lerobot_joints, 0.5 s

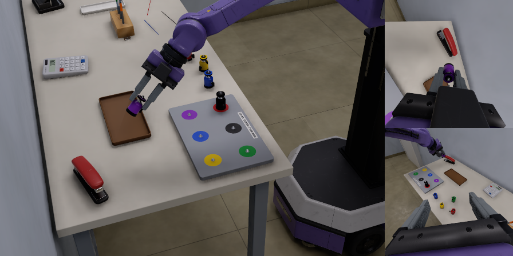R joints 125 76 70 127 86 47 -18, 510 -160 310, 58 59 -55, 79 -59 19, 94. L joints 109 -6 -10 41 2 -28 82, 824 258 169, 71 15 -68, 66 -48 58, 27. Torso joints 770. Camera 982 1301 946, -20 -74 -64, -95 30 -5
{"right_j1.pos": 125.0, "right_j2.pos": 76.2, "right_j3.pos": 69.9, "right_j4.pos": 127.2, "right_j5.pos": 86.4, "right_j6.pos": 46.7, "right_j7.pos": -18.3, "right_grip.pos": 100, "left_j1.pos": 109.4, "left_j2.pos": -5.9, "left_j3.pos": -9.9, "left_j4.pos": 40.9, "left_j5.pos": 2.0, "left_j6.pos": -27.5, "left_j7.pos": 82.4, "left_grip.pos": 29, "t1.pos": 769.6}

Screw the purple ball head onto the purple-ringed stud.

{"right_j1.pos": 125.0, "right_j2.pos": 76.2, "right_j3.pos": 69.9, "right_j4.pos": 127.2, "right_j5.pos": 86.4, "right_j6.pos": 46.7, "right_j7.pos": -18.3, "right_grip.pos": 100, "left_j1.pos": 110.1, "left_j2.pos": -8.0, "left_j3.pos": -7.7, "left_j4.pos": 38.7, "left_j5.pos": 18.7, "left_j6.pos": -59.6, "left_j7.pos": 120.0, "left_grip.pos": 0, "t1.pos": 769.6}
